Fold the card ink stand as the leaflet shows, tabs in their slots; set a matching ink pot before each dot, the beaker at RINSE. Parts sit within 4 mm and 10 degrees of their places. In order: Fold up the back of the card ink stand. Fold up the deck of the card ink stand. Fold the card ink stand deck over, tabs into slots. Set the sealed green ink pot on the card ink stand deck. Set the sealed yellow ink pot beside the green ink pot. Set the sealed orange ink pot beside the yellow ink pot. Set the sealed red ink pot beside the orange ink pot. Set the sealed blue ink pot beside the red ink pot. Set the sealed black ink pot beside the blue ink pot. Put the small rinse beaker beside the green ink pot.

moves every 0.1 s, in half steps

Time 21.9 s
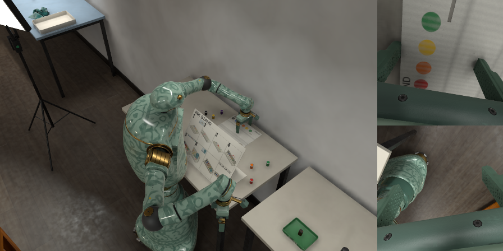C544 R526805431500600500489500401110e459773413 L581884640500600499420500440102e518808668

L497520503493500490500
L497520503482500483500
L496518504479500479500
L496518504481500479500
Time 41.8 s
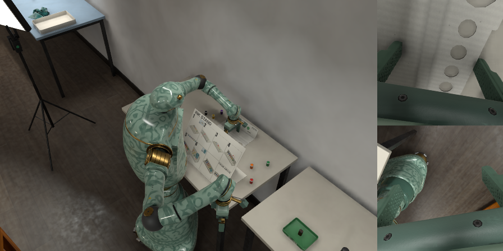C544 R525805431500600500489500401110e459773413 L561884625501600501423502436101e511809673

L497518500485500498500
L497518500475500490500
R503500503 L497516500471500486500
L497516500472500487500
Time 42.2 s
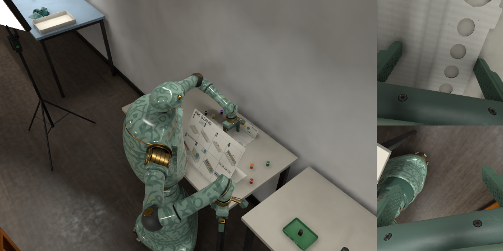C544 R525805431500600500489500401110e459773413 L561884625511599490423502436101e505807677

L497514500479500497500
L497512500485500508500
L499512501489500512497
L499512501491500514500
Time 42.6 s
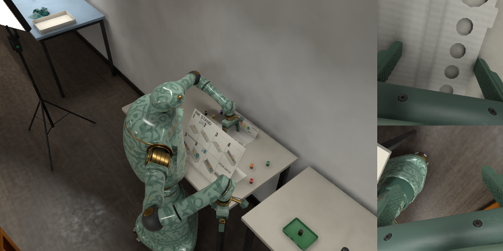C544 R525805431500600500489500401110e459773413 L561883625513597480423497436100e502805679

L499512501491500514500
L499512501491500514500
L499512501492500512500
L499512501491500511500
